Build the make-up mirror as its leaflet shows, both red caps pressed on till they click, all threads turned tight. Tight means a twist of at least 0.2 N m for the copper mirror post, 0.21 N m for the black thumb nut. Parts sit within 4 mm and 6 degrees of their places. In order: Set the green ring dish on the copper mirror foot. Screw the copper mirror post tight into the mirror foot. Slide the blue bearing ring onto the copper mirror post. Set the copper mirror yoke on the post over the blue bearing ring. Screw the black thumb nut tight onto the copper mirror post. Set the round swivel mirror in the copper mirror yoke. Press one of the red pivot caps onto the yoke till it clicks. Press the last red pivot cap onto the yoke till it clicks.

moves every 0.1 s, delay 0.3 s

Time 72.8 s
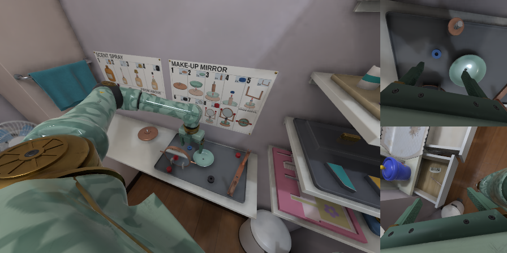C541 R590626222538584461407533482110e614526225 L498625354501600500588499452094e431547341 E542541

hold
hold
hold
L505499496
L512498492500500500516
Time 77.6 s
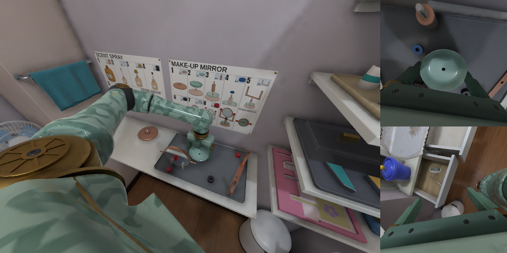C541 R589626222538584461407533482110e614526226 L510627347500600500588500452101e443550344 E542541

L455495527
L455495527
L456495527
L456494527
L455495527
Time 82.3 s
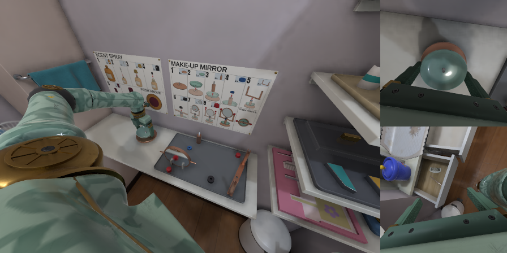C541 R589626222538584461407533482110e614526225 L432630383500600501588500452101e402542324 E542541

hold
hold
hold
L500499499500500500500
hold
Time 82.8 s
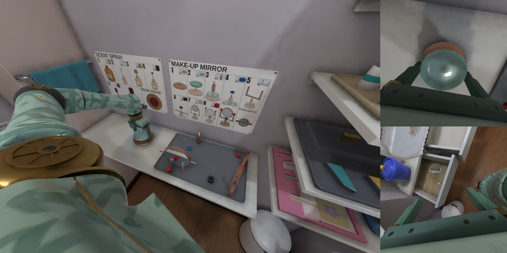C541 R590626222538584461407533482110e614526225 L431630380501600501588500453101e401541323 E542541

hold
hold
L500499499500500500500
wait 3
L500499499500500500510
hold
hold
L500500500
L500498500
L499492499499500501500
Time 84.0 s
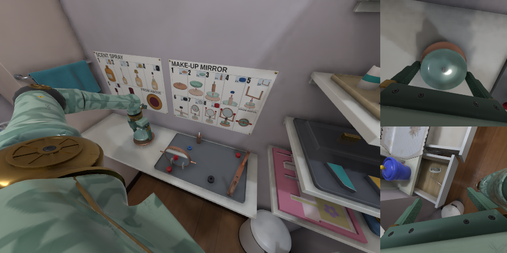C541 R590626222538584461407533482110e614526226 L431630380501600501588500453110e401541323 E542541

L500485498
L505478497
L514474496
L528480493501499499500
L541488490503498498500
L549491488503498498500
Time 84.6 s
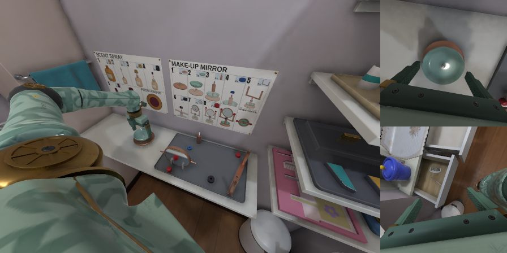C541 R590626222538584461407533482110e614526225 L431624380500600501588500453110e399540321 E542541

L552492487503498498460
L552492488503498498460
L553492490503498498460
L554492493503498498480
L554493495503498498500
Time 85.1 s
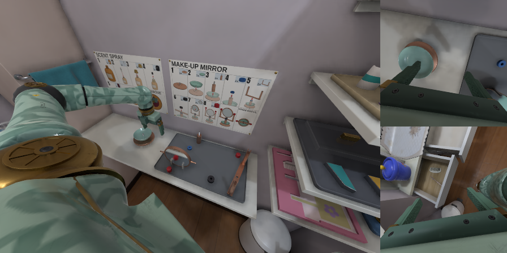C541 R590626222538584461407533482110e614526226 L456616374503600506590500456077e404541326 E542541

L553493497503498498500
L554493499503499498500e534505520
L554492501504499498500
L552492502504498498500
L547494501503498498500
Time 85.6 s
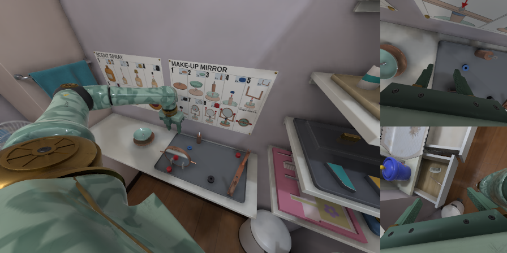C541 R590626222538584461407533482110e614526226 L482613371505599511591500459050e415546334 E542541

L539496501502499499500
L526502500502499499500
L513507499
L504508500
L500505500
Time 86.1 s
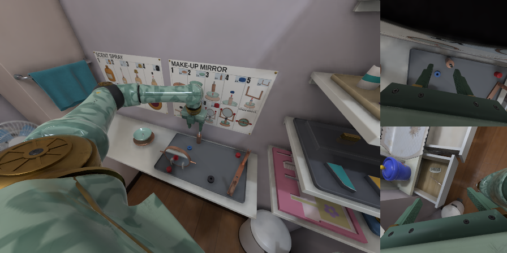C541 R589626222538584461407533482110e614526226 L510610372507598517592500462050e438548343 E542541

hold
hold
L500500499
L501506500
L502514500501501499500
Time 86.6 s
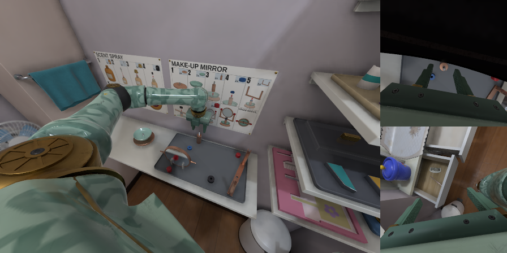C541 R590626222538584461407533482110e614526225 L512613372507598518593500462050e439549343 E542541

L502524500
L500529500
L500525500
L500518499
L500510499
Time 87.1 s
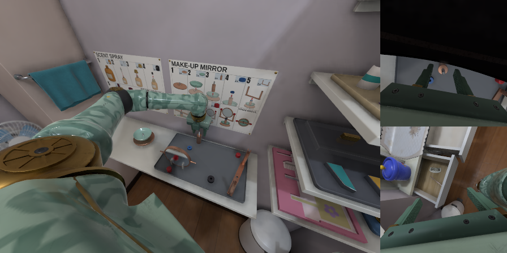C541 R590626222538584461407533482110e614526226 L513620373508598519592500461050e440552343 E542541

L499506499
hold
hold
hold
L500499500500500500467
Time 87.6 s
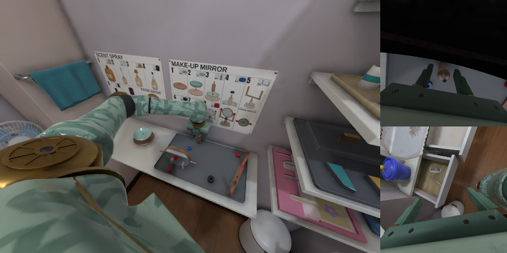C541 R590626222538584461407533482110e614526225 L512628372508598519592500461050e441556343 E542541

hold
hold
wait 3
L500493499
L499486499
L495478499500498500500
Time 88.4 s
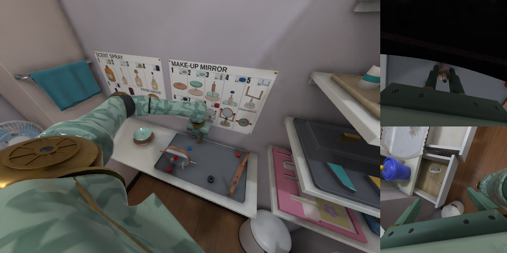C541 R590626222538584461407533482110e614526225 L513628373508598519592500461025e441556343 E542541

L490474498500496500500
L478480497500491500500
L466490495500487500500
L457495494500484500500
L452497494500483500500
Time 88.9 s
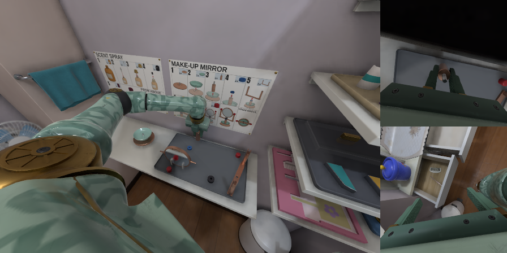C541 R589626222538584461407533482110e614526225 L510620372508598520593500464025e438552343 E542541

L452497494499482500500
L452497495499482500500
L453497497500482501500
L453497499500482501500
L455497502500482500500
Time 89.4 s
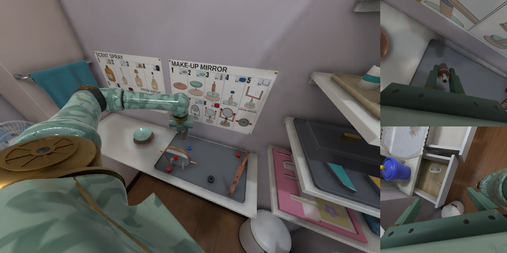C541 R590626222538584461407533482110e614526225 L488616369502598521600499492025e420547336 E542541

L456497505500482500500
L458497508500482500500
L459497510500481500500
L460497513500482500500
L461496515500482501500
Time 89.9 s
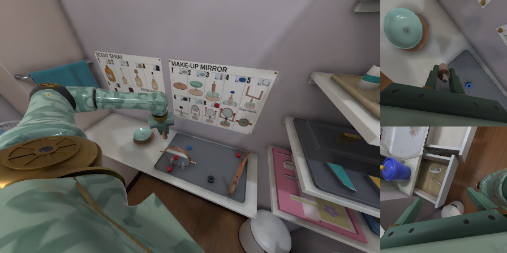C541 R590626222538584461407533482110e614526225 L463615369495598521597499526025e404542326 E542541

L461496515500482501500
L462497516500482500500
L466497515500484500500
L471499512500486500500
L481503508500491500500
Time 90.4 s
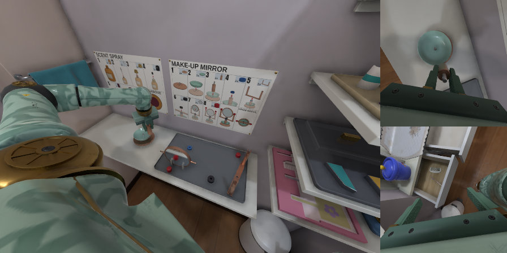C541 R590626222538584461407533482110e614526225 L440613377487598517580500560025e397538319 E542541

L490507504501496500500
L496507501
L499504500
L500502499
hold
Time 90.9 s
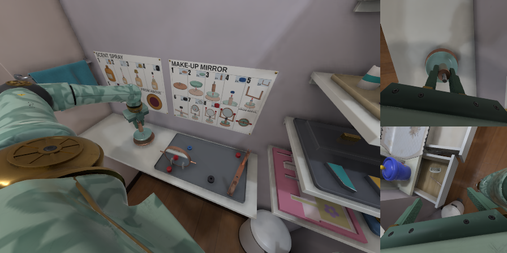C541 R590626222538584461407533482110e614526225 L429615382485598514568500573025e397538319 E542541

hold
hold
L501499499
L502500498499499501500
L503501498
L504502498
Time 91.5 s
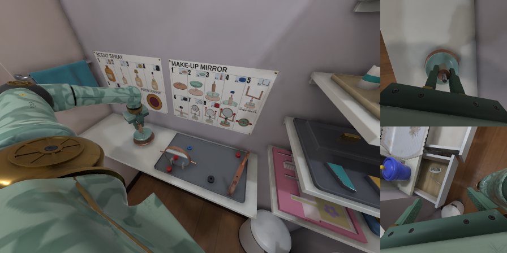C541 R590626222538584461407533482110e614526225 L429616382485598515568499573025e397538319 E542541

L504502497
L502503497
L501504498
L501505500
L500504500
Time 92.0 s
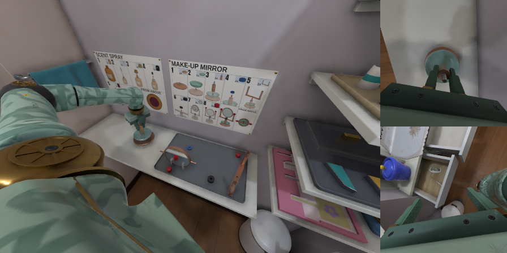C541 R590626222538584461407533482110e614526225 L430618381484598514567501574025e398538320 E542541

L500504500
L500504499
L500504500
L500503500
hold
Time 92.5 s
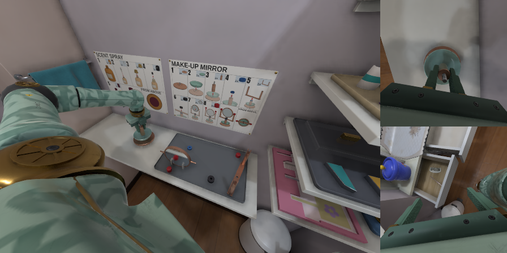C541 R590626222538584461407533482110e614526226 L430620381484598514567501574025e399539320 E542541

hold
hold
L500500499
L500500499500500500511
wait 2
L500499499498501498500
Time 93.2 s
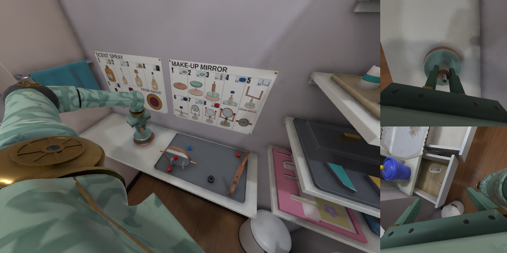C541 R590626222538584461407533482110e614526226 L430621381484598514567501574025e399539321 E542541

L500500499496501496500
L500500499494500493500
L501500499492500491500
L501499500493500492500
L501499500496500494500
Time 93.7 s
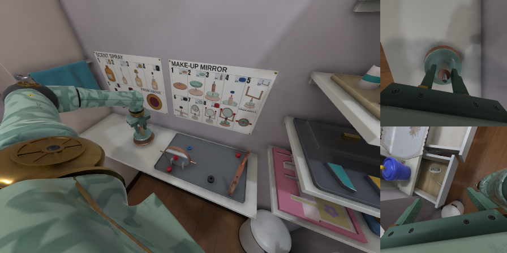C541 R590626222538584461407533482110e614526226 L430622381487599511568501573036e399539321 E542541

L500499499498500497500
L500500499499500498500
L500500500499500499500
hold
hold
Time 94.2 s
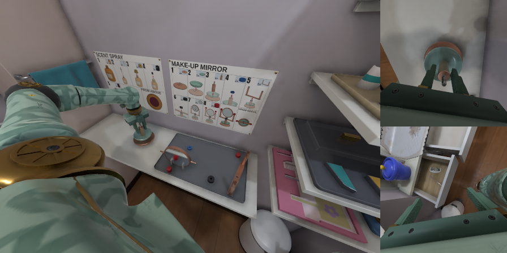C541 R590626222538584461407533482110e614526225 L431621380499600501568500574036e399539321 E542541

hold
L500499499500500500485
hold
L499499500
hold
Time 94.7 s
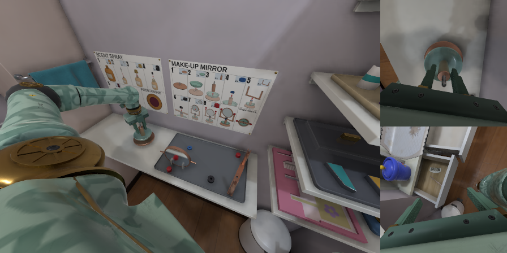C541 R590626222538584461407533482110e614526226 L431622381500600500568500574036e399539321 E542541

L499500500500511500500
L499500500500531500494
L499500500500546500500
L499501500500550500500
L499501500500551500500
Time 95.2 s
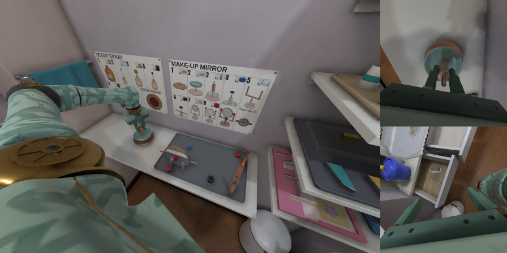C541 R589626222538584461407533482110e614526226 L431622381500600500582500557025e399539322 E542541

L499501500500551501500
L499501500501550501500
L500501500501550501500
L500501500500551501500
L500501500500551501500
